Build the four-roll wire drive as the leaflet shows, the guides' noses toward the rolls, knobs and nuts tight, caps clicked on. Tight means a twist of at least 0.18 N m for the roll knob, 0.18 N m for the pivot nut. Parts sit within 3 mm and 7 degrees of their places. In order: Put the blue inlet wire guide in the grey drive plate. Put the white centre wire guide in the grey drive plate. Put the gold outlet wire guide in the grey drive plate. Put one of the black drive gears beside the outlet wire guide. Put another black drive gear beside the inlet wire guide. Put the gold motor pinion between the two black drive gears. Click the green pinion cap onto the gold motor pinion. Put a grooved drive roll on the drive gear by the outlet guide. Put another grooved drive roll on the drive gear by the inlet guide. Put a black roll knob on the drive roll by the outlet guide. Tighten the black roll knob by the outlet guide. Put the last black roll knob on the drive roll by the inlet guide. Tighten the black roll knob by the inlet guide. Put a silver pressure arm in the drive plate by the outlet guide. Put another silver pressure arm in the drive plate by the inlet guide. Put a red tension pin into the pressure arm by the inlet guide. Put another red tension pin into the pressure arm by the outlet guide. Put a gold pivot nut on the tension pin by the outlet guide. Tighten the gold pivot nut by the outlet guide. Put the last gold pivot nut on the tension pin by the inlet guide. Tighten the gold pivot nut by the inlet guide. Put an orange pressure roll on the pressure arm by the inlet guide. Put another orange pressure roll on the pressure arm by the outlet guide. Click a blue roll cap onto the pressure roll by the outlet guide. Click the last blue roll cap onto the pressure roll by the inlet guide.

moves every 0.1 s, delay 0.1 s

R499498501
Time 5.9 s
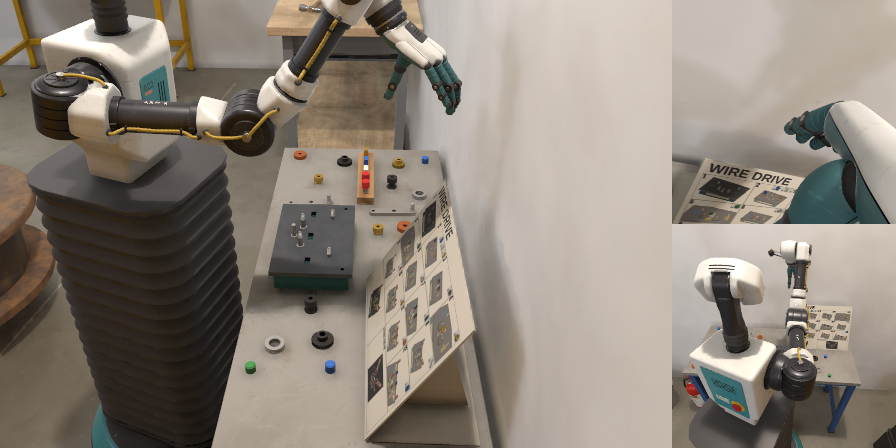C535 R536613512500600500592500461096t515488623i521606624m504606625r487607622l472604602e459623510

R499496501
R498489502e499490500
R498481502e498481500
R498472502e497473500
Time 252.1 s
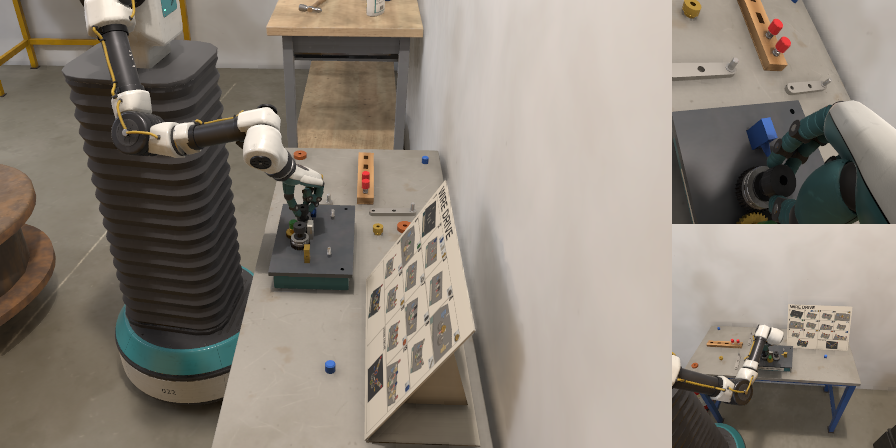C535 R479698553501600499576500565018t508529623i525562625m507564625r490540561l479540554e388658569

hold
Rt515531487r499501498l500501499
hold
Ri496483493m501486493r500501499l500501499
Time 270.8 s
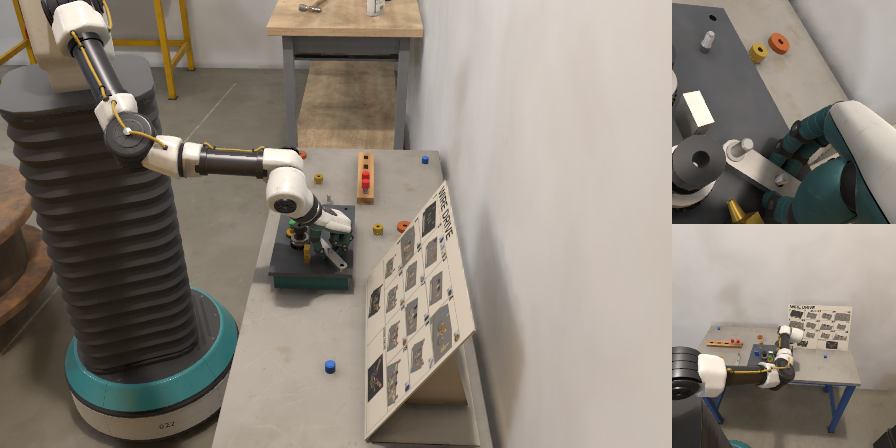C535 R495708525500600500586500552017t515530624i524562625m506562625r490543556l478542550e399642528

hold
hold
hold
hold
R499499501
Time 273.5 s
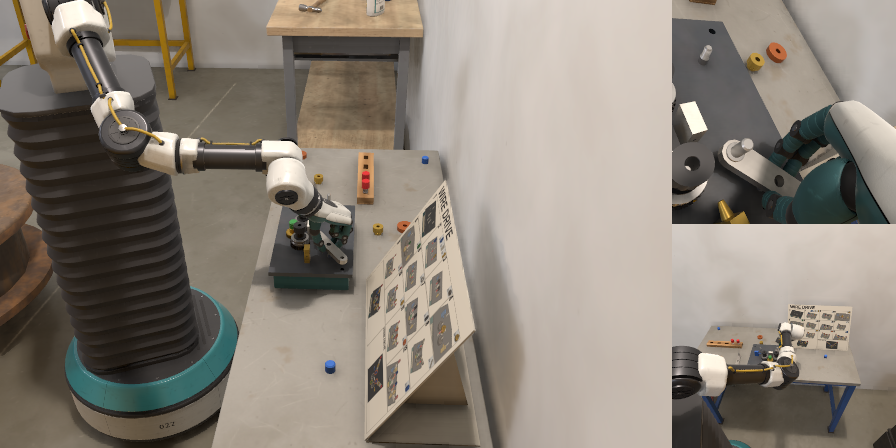C535 R494702524500600500584500554018t515530624i524562625m506562625r490543556l478542550e398639524

R499504502
R499504501
R499504501
R499504501
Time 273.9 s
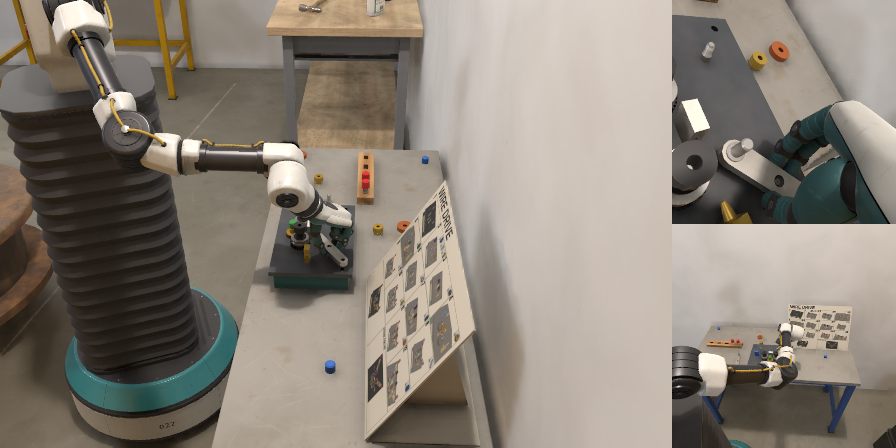C535 R495705525500600500584500554018t515530624i524562625m506562625r490543556l478542550e399640526

R499504502
R499504501
R499504501
R499504501
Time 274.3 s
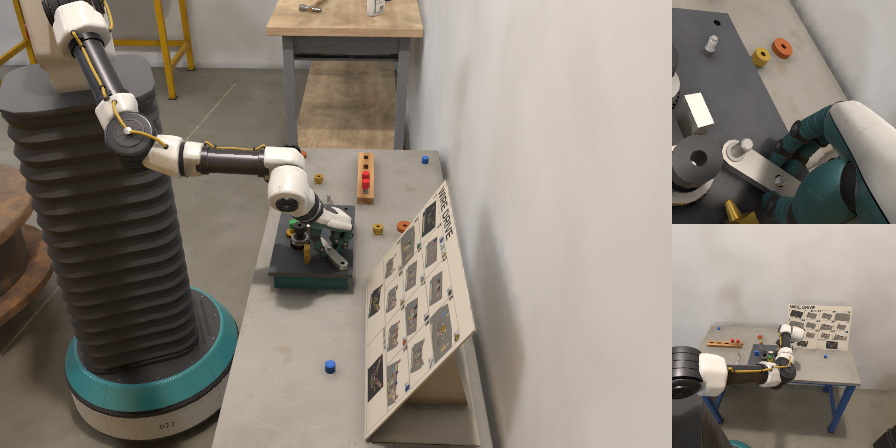C535 R495707525500600500584500554018t515530624i524562625m506562625r490543556l478542550e399641527

R499504501
R499504501
R499498501
hold
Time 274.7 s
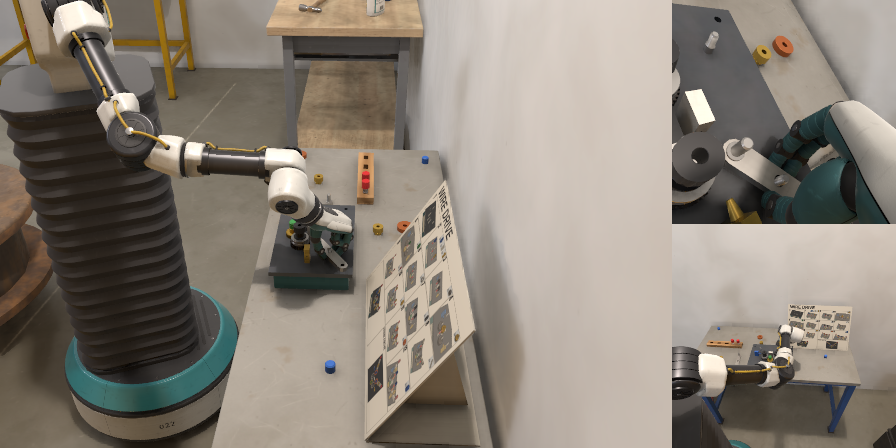C535 R495708525500600500584500554018t515530624i524562625m506562625r490543556l478542550e400641528

hold
hold
hold
hold
hold
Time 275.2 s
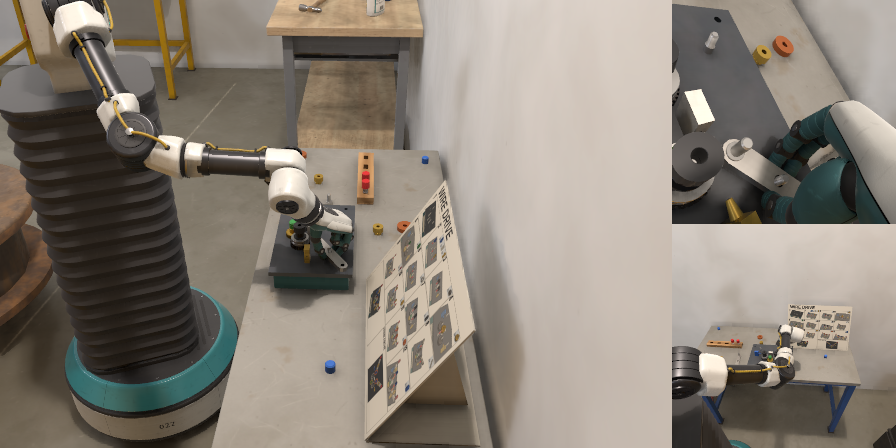C535 R495708525500600500584500554018t515530624i524562625m506562625r490543556l478542550e400641528

R498500501
R498502502
R498504502t500512497
hold
R499498501
R499498501500500500500
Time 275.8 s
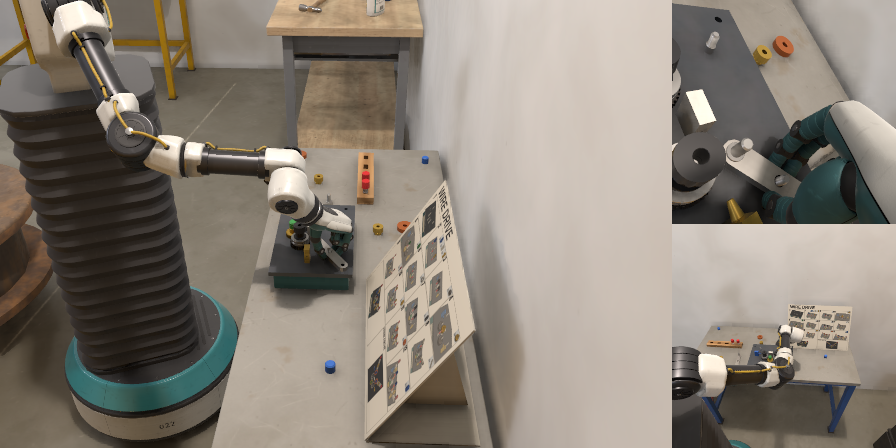C535 R495708525500600500584500554017t515530624i524562625m506562625r490543556l478542550e400642528

hold
hold
hold
hold
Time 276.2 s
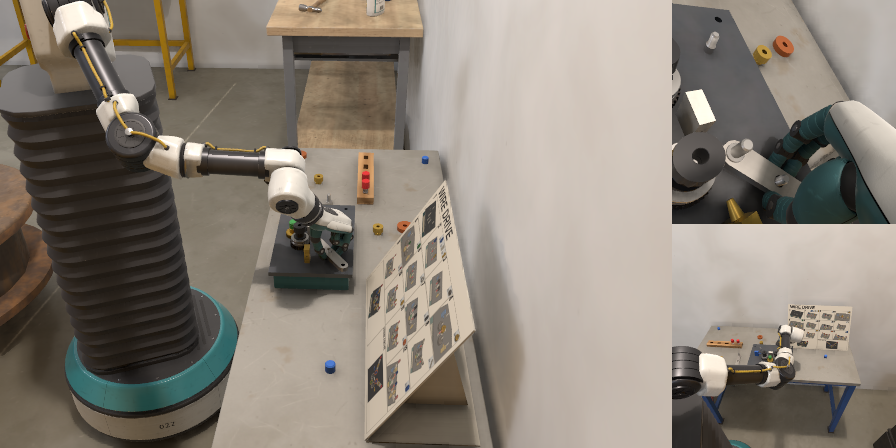C535 R495708525500600500584500554018t514530624i524562625m506562625r490543556l478542550e400641528

hold
R499496501
R499494501
R499492501
R499491501500501500500
R499491501
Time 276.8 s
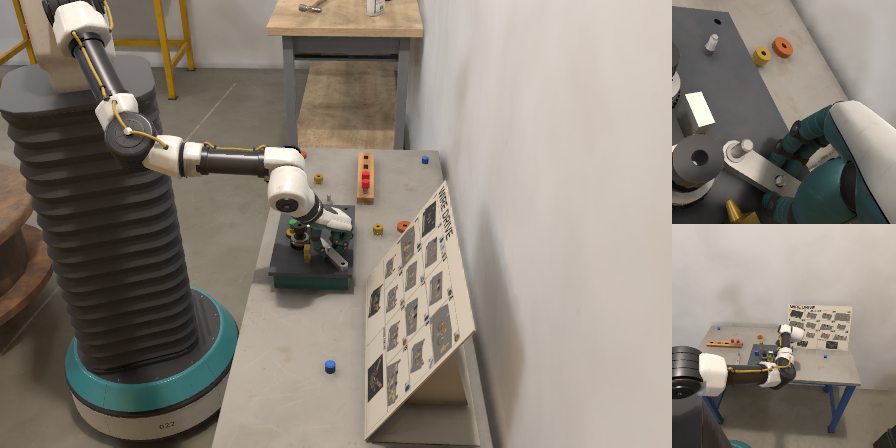C535 R495707525500600500584500554018t514530624i524562625m506562625r490543556l478542550e399641527

R499491501500501500500
R499492501500501500500
R499492501
R499492501500501500500
